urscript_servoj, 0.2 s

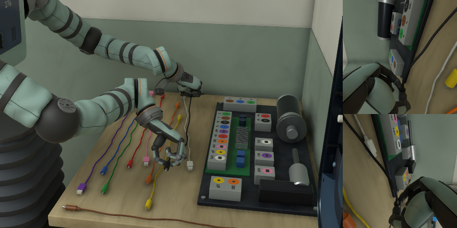R joints 58 10 -70 77 55 -132 107, 489 -45 899, 1 -59 -81, 100 -1 3, 2, tips 15 27 91, 15 47 92, 5 36 58. L joints 21 49 -29 99 30 -95 60, 488 426 900, -4 59 -80, -99 -11 -3, 2, tips 14 -27 91, 16 -47 92, 5 -37 58. Torso joints 331. Base. Camera 650 -1051 1484, -14 91 -40, 99 16 1
servoj([1.0074, 0.1727, -1.2198, 1.3454, 0.9548, -2.3010, 1.8703]) # right
rq_move(247) # right
set_thumb([0.015, 0.027, 0.091]) # right
set_index([0.015, 0.047, 0.092]) # right
set_middle([0.005, 0.036, 0.058]) # right
servoj([0.3702, 0.8612, -0.5081, 1.7304, 0.5224, -1.6518, 1.0410]) # left
rq_move(248) # left
set_thumb([0.014, -0.027, 0.091]) # left
set_index([0.016, -0.047, 0.092]) # left
set_middle([0.005, -0.037, 0.058]) # left
set_torso([0.331])
set_base([0.000, 0.000, 0.0000])

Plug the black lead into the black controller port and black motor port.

servoj([0.9741, 0.2576, -1.1123, 1.5343, 0.9951, -2.3595, 1.9485]) # right
rq_move(255) # right
set_thumb([0.017, 0.046, 0.079]) # right
set_index([0.019, 0.029, 0.080]) # right
set_middle([0.005, 0.036, 0.056]) # right
servoj([0.3731, 0.8223, -0.4007, 1.8490, 0.6753, -1.7860, 1.0984]) # left
rq_move(255) # left
set_thumb([0.017, -0.046, 0.079]) # left
set_index([0.019, -0.029, 0.079]) # left
set_middle([0.005, -0.037, 0.055]) # left
